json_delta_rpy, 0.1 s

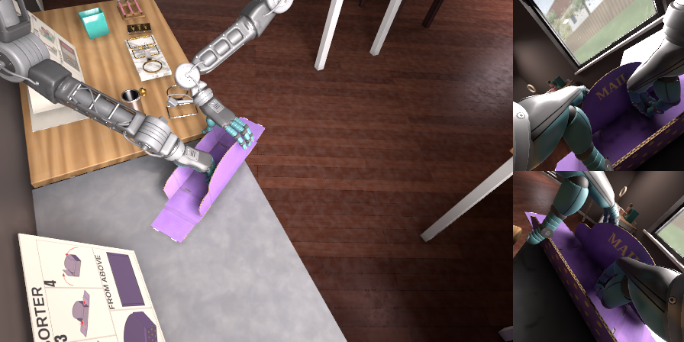R 387 -1 777, 2 2 -100, 55 83 3, 0, tips 21 64 112, 21 70 126, -1 66 123, -14 74 122. L 343 108 828, 25 9 -96, -88 -39 -27, 96, tips 15 36 106, 21 -129 107, 4 -131 108, -13 -131 104. Base. Camera 924 -209 1607, -46 36 -81, 53 84 7

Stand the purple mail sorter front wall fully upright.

{"right": {"index": {"index_x": -1.5, "index_y": 1.2, "index_z": 0.0}}, "left": {"position": {"x": 1.8, "y": 0.9, "z": 0.1}, "index": {"index_x": 0.0, "index_y": -1.0, "index_z": 0.0}}}
